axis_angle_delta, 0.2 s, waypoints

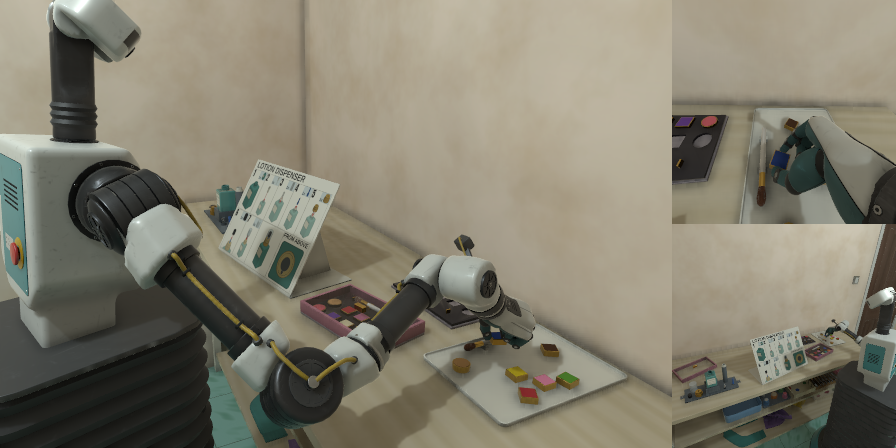R 583 -474 51, 32 37 -87, 75 -66 -1, 12, tips 15 29 124, 16 67 125, 6 44 63, -10 42 56, -22 41 51. Base. Camera -221 -853 534, 67 68 -30, 72 -70 1

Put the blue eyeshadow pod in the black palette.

position: 2.6 4.7 0.7; rotation: -0.13 0.45 0.88 4.0; gripper: 0.0; thumb: 0.1 1.3 -0.4; index: 0.2 -1.4 -0.4; middle: 0.0 0.0 0.0; ring: 0.0 0.0 0.0; little: 0.0 0.0 0.0
